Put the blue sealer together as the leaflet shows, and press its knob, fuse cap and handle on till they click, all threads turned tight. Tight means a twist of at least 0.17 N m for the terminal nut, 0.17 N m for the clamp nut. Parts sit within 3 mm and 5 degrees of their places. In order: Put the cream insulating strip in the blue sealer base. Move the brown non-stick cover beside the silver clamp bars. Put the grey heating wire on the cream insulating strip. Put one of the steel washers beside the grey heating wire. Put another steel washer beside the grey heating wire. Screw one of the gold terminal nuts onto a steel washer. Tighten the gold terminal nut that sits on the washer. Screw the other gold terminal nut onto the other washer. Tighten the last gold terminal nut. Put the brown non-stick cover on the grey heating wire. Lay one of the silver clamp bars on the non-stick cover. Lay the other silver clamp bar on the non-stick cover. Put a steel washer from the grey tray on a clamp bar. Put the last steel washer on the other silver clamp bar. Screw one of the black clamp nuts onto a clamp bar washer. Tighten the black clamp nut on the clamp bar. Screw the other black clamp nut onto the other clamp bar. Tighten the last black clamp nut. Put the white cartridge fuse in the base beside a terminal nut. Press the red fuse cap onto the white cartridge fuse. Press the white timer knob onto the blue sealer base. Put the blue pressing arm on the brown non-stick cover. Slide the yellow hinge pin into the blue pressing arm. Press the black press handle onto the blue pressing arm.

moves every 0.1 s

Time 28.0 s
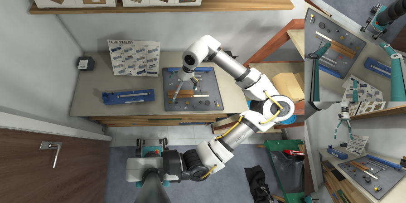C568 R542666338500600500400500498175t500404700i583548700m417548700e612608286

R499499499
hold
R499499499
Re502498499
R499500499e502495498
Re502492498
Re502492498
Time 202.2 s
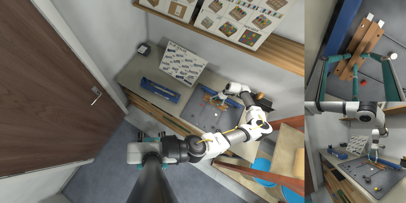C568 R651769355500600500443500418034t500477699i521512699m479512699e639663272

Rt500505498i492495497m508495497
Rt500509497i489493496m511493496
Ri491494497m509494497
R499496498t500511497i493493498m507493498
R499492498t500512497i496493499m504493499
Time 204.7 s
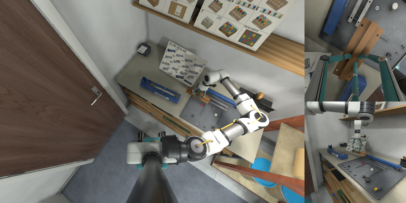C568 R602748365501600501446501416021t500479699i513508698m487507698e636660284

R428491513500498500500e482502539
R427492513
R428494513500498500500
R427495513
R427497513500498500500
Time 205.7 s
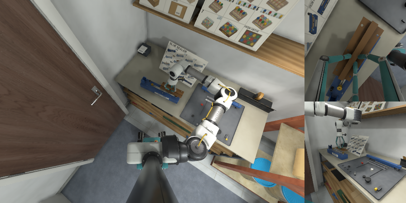C568 R541746377502600501451502413021t500479699i513508698m487507698e609663321

R441511509
R457514506501499500500
R473514504
R487511502
R495507500
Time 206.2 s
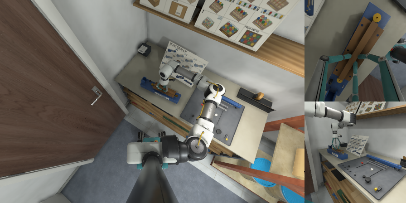C569 R525752381502600502452502412021t500479699i513508698m487507698e596667330

R498504499
hold
hold
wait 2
R499498499500500499500
hold
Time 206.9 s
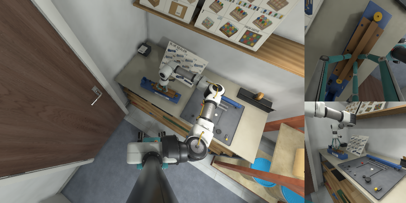C568 R525753381502600502452503412021t500479699i513508698m487507698e596668330

hold
hold
R500501499499499501500
R500504500498499501500
R500506500
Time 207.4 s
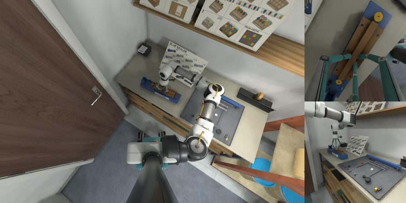C568 R525754381502600500453501412021t500479699i513508698m487507698e595668330

R499506499t500513497i500492499m501492499
R499507499
R499508499
R499507499
R499506499
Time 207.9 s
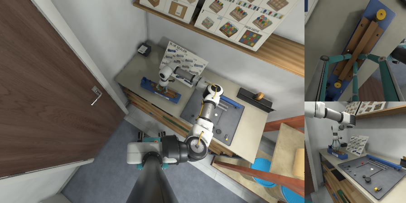C569 R525758381502600500453501412021t500479699i513508698m487508698e595670330

hold
hold
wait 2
Rt500506498i499496499m500496499
Rt500501500i500500501m500500501
Rt500499500i501500500m499500500
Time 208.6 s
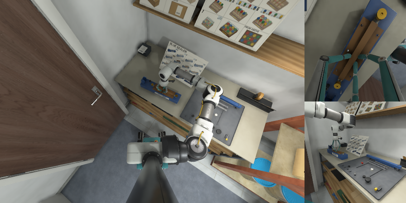C568 R525758381502600500453501412022t500478699i513508698m487508698e595671330

Rt500499500i502501500m498501500
Rt500498500i503501500m497501500
Rt500498500i503501500m497501500
Rt500494500i507503500m492504500
Rt500496500i507504501
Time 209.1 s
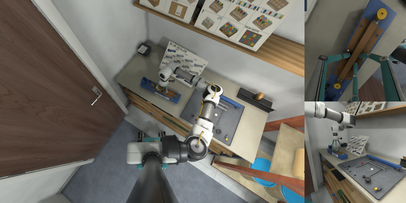C568 R525758381502600500453501412035t500472699i519511699m481511699e595670330

Rt500499500m494503501
Rt500501500i503502501
R500493499
R500483499m499500500
R500479500
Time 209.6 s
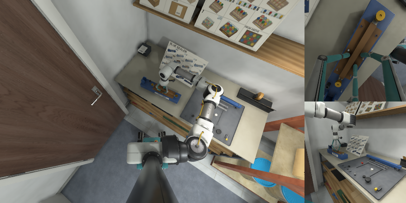C569 R525757381502600500453501412041t500473699i523514700m477513700e595670330

R499485499
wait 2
R499498499
hold
R501497499t500502500i497498500m502499500
R509493497i497498499m503499499
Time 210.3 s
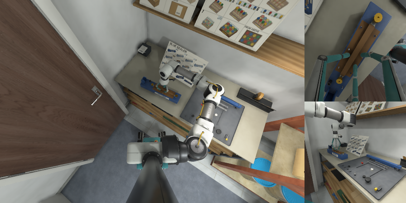C568 R525753381502600500453501412041t500473699i523514700m476513699e596668330

R521488494t500507498i490494497m510495497
R540487488500501500500t500501500i499500500m501500500
R556490484t500505499i493496499m506496499
R567495481t500499501i504502502m497501502
R571498481500501501500t500504499i496497499m505497499
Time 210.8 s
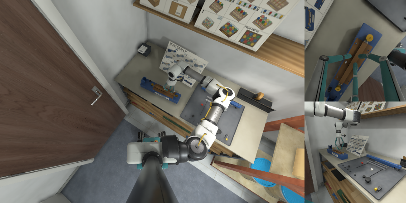C568 R543749376502600500452501412026t500479698i516509698m483510698e610665320

R571500481499502500500t500498501i504502501m497502501e547492454
R571502481499502500500
R570504481
R570507480500501500500
R571509480500502500500
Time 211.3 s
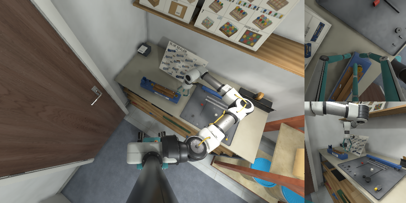C568 R573751368501600500450500413032t500477699i519511699m481511699e627663300

R571509481
R571509481
R570508481500501500500
R570508481
R570508481500502499500
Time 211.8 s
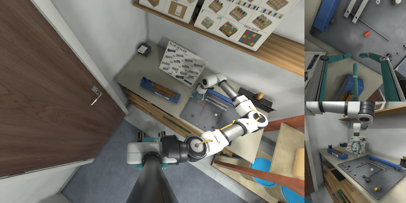C568 R601755361500600499449500414032t500477699i519511699m481511699e637661281

R571509481500502499500
R570509480
R571509480501501500500
R570508481501502500500
R566508482
